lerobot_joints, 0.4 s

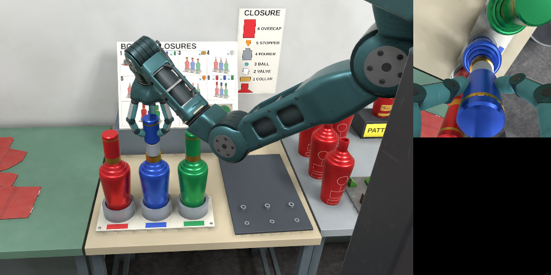R joints -48 42 85 -33 -100 -137, 472 349 295, 0 0 -100, -99 15 0, 35, tips 0 -26 151, 22 13 151, -23 13 151. Torso joints 754. Base. Camera -422 391 839, 82 -18 -54, -19 -98 2
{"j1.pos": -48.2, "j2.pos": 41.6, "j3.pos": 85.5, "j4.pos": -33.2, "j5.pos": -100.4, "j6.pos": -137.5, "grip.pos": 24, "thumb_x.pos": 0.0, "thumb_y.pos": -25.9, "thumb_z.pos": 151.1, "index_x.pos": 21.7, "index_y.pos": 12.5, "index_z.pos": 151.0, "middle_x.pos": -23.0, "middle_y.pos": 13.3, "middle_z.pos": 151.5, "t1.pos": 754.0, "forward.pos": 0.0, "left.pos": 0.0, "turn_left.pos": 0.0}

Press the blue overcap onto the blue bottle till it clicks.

{"j1.pos": -48.1, "j2.pos": 38.1, "j3.pos": 82.3, "j4.pos": -32.3, "j5.pos": -94.6, "j6.pos": -133.6, "grip.pos": 14, "thumb_x.pos": 0.0, "thumb_y.pos": 7.9, "thumb_z.pos": 130.4, "index_x.pos": -19.4, "index_y.pos": -10.5, "index_z.pos": 119.0, "middle_x.pos": 19.6, "middle_y.pos": -11.5, "middle_z.pos": 116.2, "t1.pos": 754.0, "forward.pos": -0.1, "left.pos": 0.0, "turn_left.pos": 0.0}
